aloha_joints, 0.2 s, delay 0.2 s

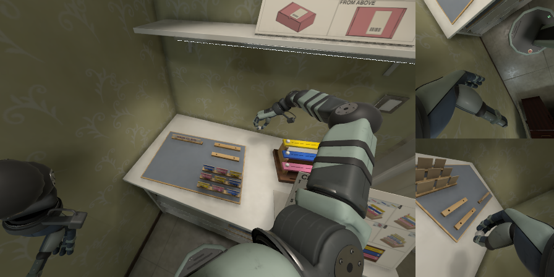R joints 133 59 8 60 11 -61 -105, 499 -523 218, 1 0 -100, 64 77 0, 11, tips 13 27 105, 20 48 105, 5 52 106, -8 37 47. L joints 162 23 41 134 70 -51 -31, 266 249 337, -71 44 -55, -62 0 79, 81, tips 13 10 103, 18 -89 104, 3 -90 105, -11 -90 102. Torso joints 825. Base. Head -26 47. Camera 128 -35 718, 61 -30 -73, -43 -90 0
[2.831, 0.408, 0.711, 2.330, 1.223, -0.889, -0.549, 1.00, 0.013, 0.010, 0.103, 0.018, -0.089, 0.104, 0.003, -0.090, 0.105, -0.011, -0.090, 0.102, 2.314, 1.034, 0.132, 1.041, 0.190, -1.073, -1.833, 0.13, 0.013, 0.027, 0.105, 0.020, 0.048, 0.105, 0.005, 0.052, 0.106, -0.008, 0.037, 0.047, 0.825, 0.000, 0.000, 0.000, -0.449, 0.821]

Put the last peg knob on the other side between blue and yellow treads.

[2.829, 0.407, 0.709, 2.327, 1.223, -0.888, -0.552, 1.00, 0.013, 0.010, 0.103, 0.018, -0.089, 0.104, 0.003, -0.089, 0.105, -0.011, -0.090, 0.102, 2.307, 1.032, 0.137, 1.036, 0.188, -1.073, -1.830, 0.00, 0.013, 0.038, 0.102, 0.019, 0.044, 0.104, 0.005, 0.046, 0.104, -0.008, 0.037, 0.047, 0.825, -0.087, -0.086, -0.001, -0.449, 0.821]
